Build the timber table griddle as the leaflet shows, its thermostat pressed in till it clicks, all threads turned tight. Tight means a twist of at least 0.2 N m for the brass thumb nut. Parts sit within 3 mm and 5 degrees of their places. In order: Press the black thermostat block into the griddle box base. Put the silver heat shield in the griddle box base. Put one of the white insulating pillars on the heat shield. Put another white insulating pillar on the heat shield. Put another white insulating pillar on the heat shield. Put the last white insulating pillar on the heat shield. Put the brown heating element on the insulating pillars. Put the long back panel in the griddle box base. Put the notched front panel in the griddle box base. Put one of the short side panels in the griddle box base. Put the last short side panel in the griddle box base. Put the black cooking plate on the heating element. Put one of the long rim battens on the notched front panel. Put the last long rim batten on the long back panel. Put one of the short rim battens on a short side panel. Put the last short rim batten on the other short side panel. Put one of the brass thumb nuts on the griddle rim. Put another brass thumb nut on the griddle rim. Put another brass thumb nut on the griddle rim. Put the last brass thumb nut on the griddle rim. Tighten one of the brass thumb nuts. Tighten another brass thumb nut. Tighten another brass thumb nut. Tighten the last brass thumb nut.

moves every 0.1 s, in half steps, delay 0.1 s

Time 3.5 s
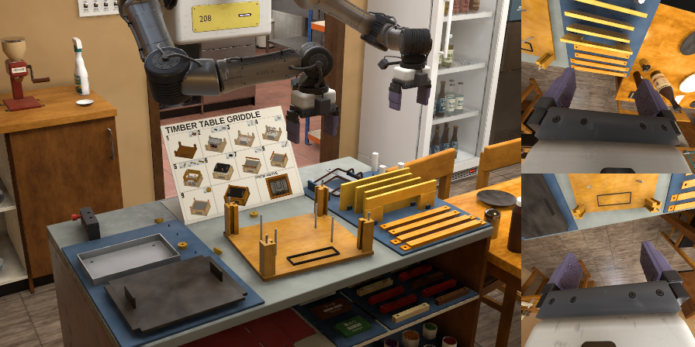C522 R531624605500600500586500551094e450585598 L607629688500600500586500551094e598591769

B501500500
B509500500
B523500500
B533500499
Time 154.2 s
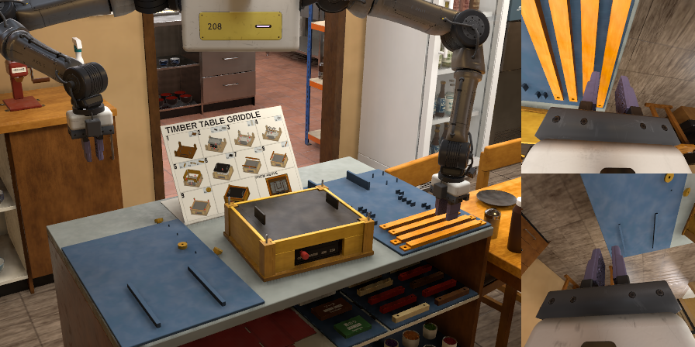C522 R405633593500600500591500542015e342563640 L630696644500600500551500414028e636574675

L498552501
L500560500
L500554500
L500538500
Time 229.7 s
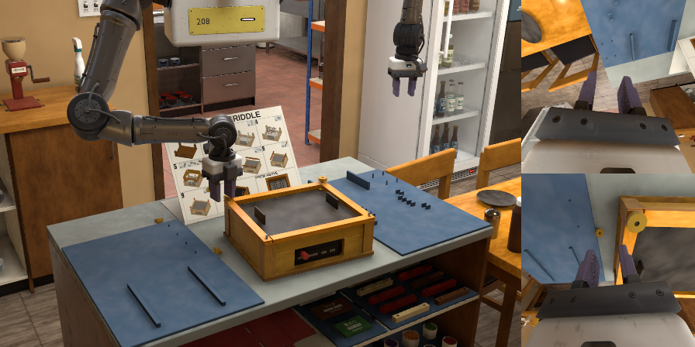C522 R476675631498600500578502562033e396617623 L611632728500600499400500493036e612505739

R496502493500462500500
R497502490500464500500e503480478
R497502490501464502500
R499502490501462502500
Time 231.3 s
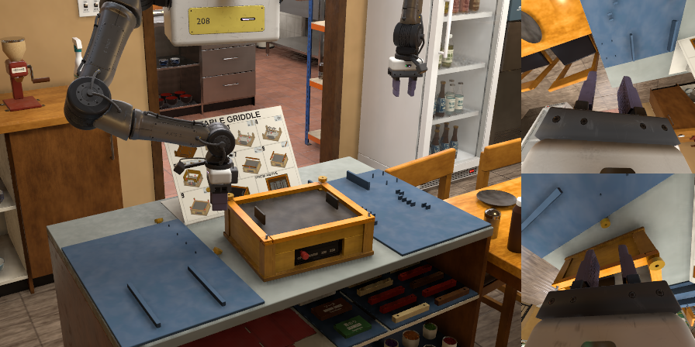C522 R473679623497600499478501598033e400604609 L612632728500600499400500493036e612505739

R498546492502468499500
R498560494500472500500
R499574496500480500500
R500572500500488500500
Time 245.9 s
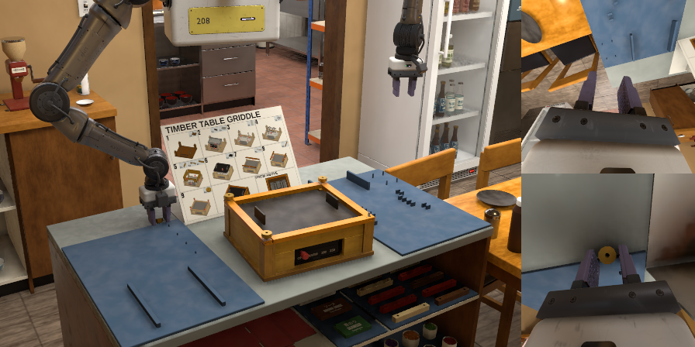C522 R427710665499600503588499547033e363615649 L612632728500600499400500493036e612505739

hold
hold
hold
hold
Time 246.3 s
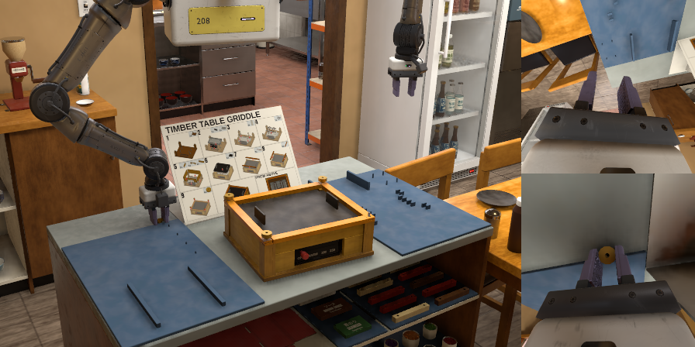C522 R427710665499600503588499548023e363615649 L611632728500600499400500493036e612505739

hold
R500484500
R500466500
R497440499e477474486
R500418500e471466482
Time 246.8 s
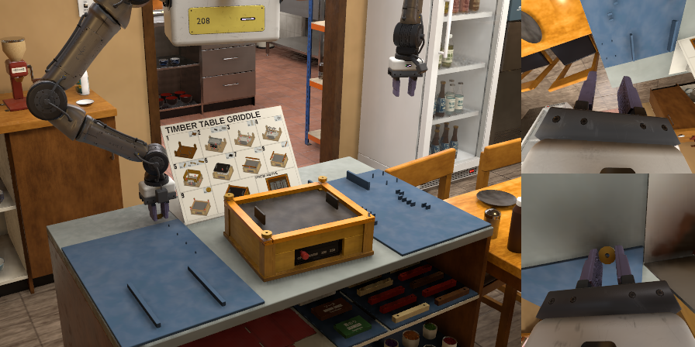C522 R427705665499600503588499547023e362613649 L611632728500600499400500493036e612505739

R499400498
R500394500
R500396500
R502404499
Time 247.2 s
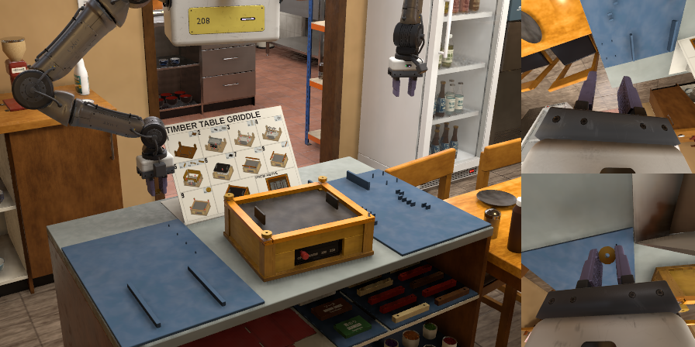C522 R427684665500600503588499547023e355606646 L611632728500600499400500493036e612505739

R502428499
R499452498e490482489
R500476500
hold
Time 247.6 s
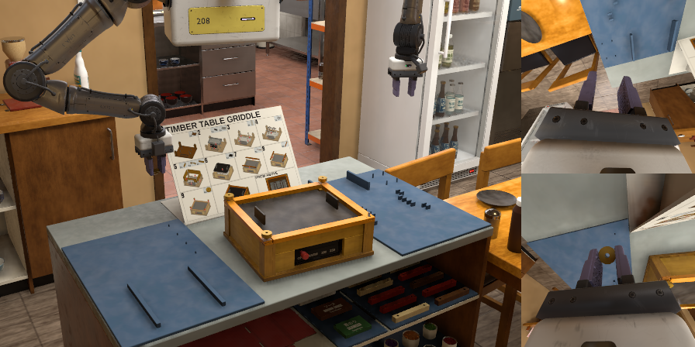C522 R427670665499600503588499548023e351600645 L611632728500600499400500493036e612505739

hold
hold
hold
R500490500e498488501 L500490500e499490498
R500474500e498472501 L500474500e499474498
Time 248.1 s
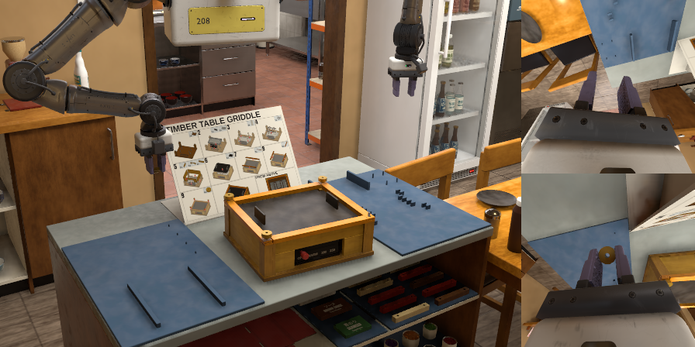C522 R427670665499600503588499547023e351600644 L611632728500600499400500493036e612505739

R499458498e497458499 L500458500e499458498
R499450498e497454499 L500450500e497450497
R500448500e497454499 L500448500e496446495
R501452502e498456501 L500454500e499452496
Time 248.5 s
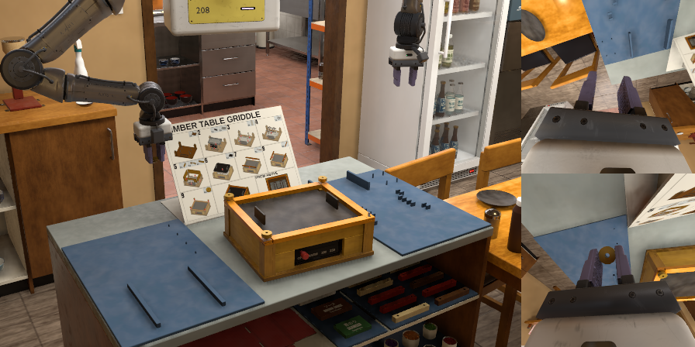C522 R427661665499600503588499547023e351592644 L611622727500600499400500493036e611497739

R500458500e500456500 L503458501e500458500
R500468500e502458499 L501468502e504468505
R502482499e503472501 L500482500e502484506
hold
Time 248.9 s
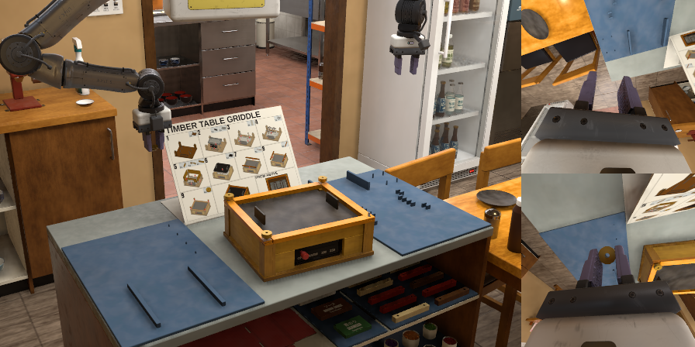C522 R427653665499600503588499547023e351583644 L612614728500600499400500493036e611488739

hold
hold
hold
hold
B503501508
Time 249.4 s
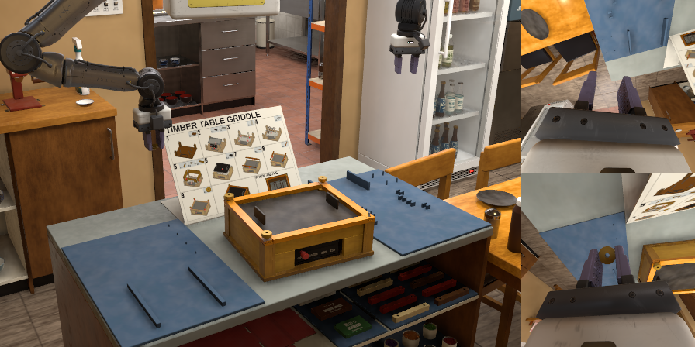C522 R427652665500600503588499547023e351582644 L612614728500600499400500493036e612487739

B509503523
B515504541
B521505555
B524505562
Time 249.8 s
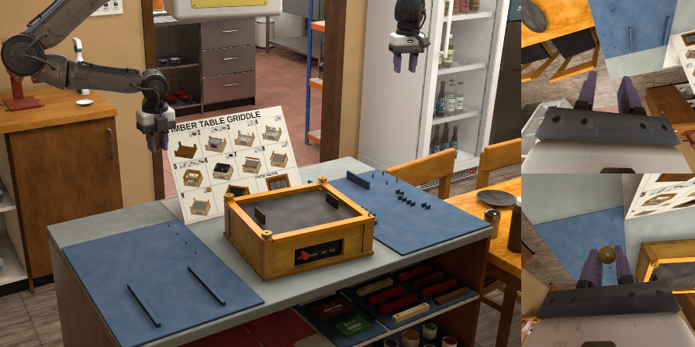C522 R433652658499600503584499555023e361582627 L612614735500600499401500485036e610487749

B524504561
B520502553
B514501539
B507501520
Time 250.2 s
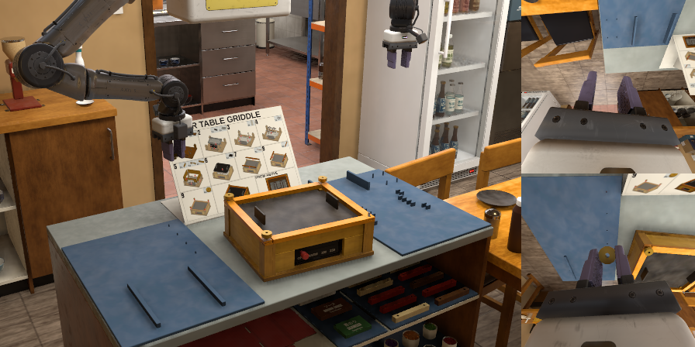C522 R444652644499600503574499567023e376582606 L609614748500600499405500470036e607487760

R499500503
hold
hold
hold
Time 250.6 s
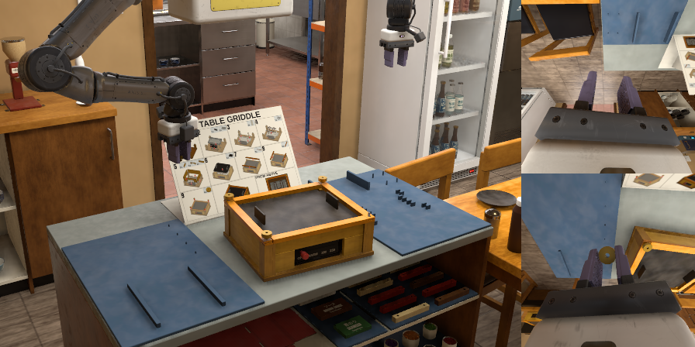C522 R447652641499600503572499569023e380582601 L608614751500600499406500466036e605487763

hold
R500506500e500506500 L500506500e500506500
R500520500e500520500 L500520500e500520500
R500538500e500536500 L500538500e501538502
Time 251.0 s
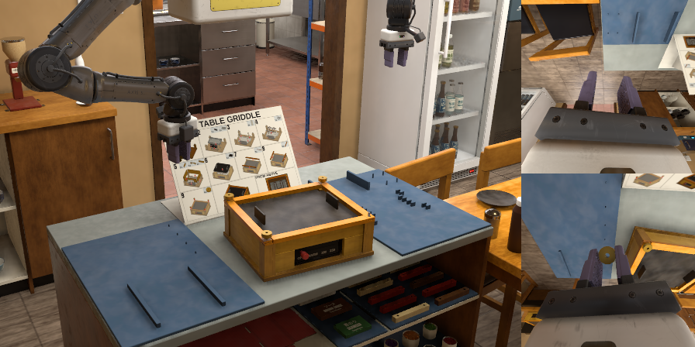C522 R447653641499600503572499569023e380583601 L608615751500600500406500466036e605488763

R500548500e501544502 L500550500e501550504
R500552500e501546502 L500552500e502552506
R500544500e500542500 L500544500e501544502
R500540500e500540500 L500540500e500540500
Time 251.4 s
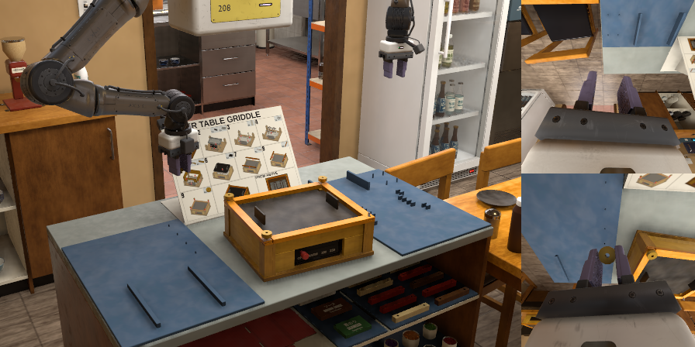C522 R447663641499600503572499569023e380591602 L608624751500600499406500466036e606497763

R500536500e499538498 L500536500e499536498
R500524500e497534497 L500524500e496524493
Le496508493
L500500500
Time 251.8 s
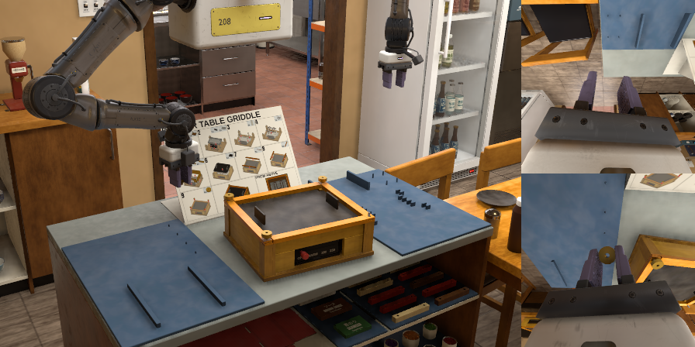C522 R447670641499600503572499569023e380599601 L608632751500600500406500466036e605505763

hold
hold
hold
R512500498501506497500
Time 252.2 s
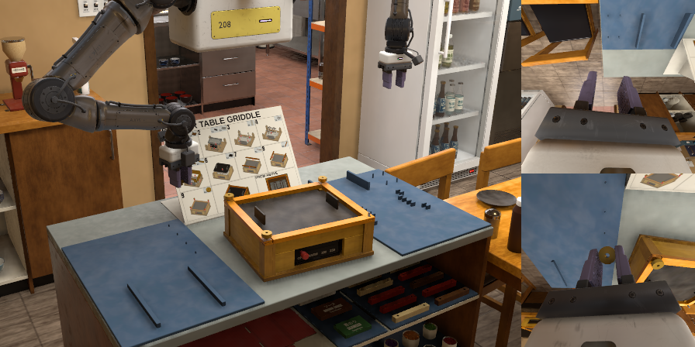C522 R447670641499600503572499569023e380600601 L608632751500600500406500466036e605505763

R528502495501512497500
R552502492503520495500
R570502488506528492500
R580500487508534491500
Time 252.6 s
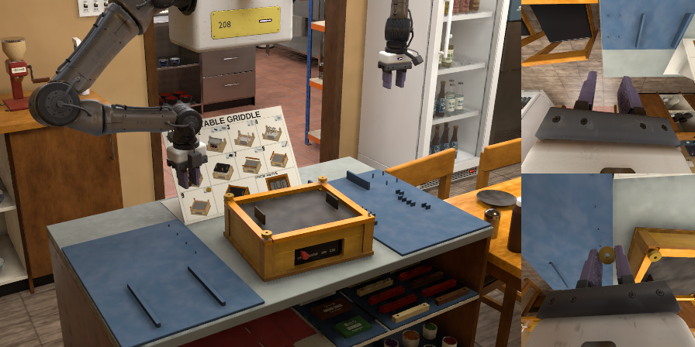C522 R455670640502600504579496561023e383603601 L608632751500600500406500466036e605505763

R584502486508536491500
R587502484508536491500
R587502484508536493500e555534501
R587500484508536493500e555532501
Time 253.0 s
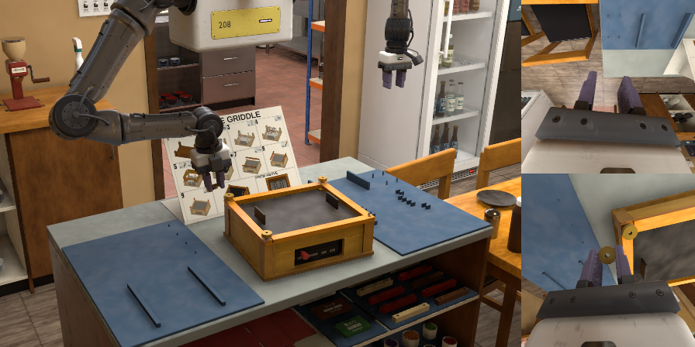C522 R473671637510599509592488538023e392611602 L608632751500600500406500466036e605505763

R587500484510536493500e554532506
R586502487512536492500e552534511
R586502485512536492500e554532512
R586500485511534494500e555530514
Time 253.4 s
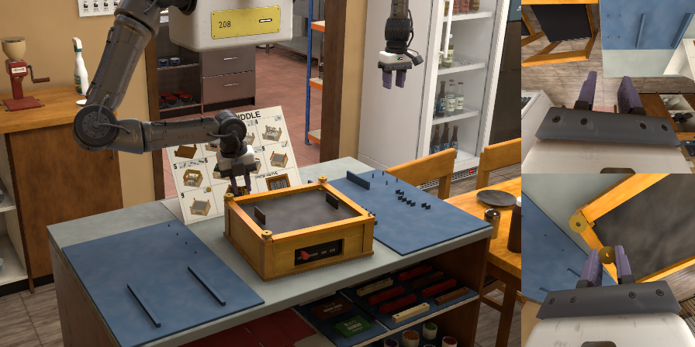C522 R491671634517598513598481511023e404618603 L608632751500600500406500466036e605505763

R587500484513534494500e558528517
R588500486513536494500e558526517
R586502487513536496500
R586500485515534495500
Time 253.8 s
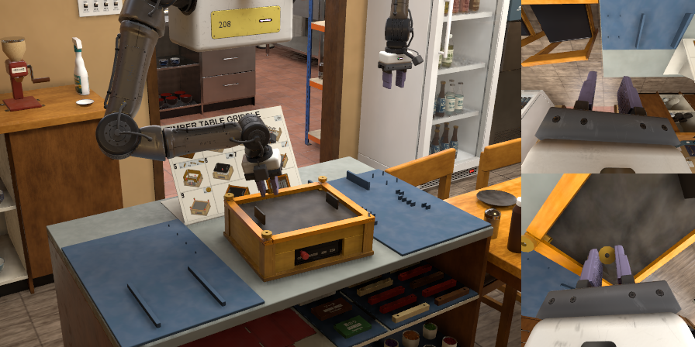C522 R510671631525595517596478483023e417624606 L608632751500600500406500466036e605505763

R586500485515534495500
R586500485515534495500
R586502487517534494500
R586502485518534496500
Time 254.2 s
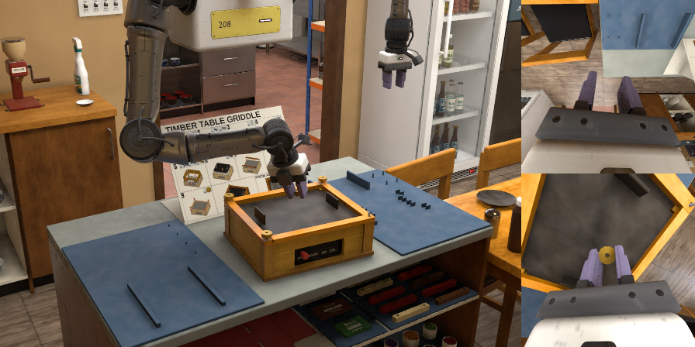C522 R528671628532592521588479458023e430629611 L608632751500600500406500466036e605505763

R586500485518534496500e569506518
R586500485518532496500
R586502485518532498500
R586504485520532498500
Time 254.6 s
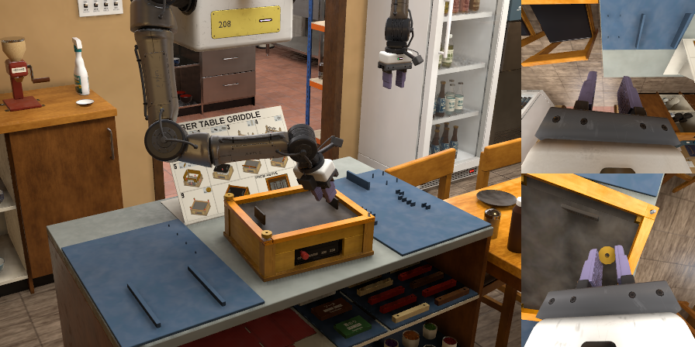C522 R546672625540588525575485435023e444630615 L608632751500600500406500466036e605505763

R586504485520532498500
R579506485520530498500
R573510487518526498500
R555514489513518500500
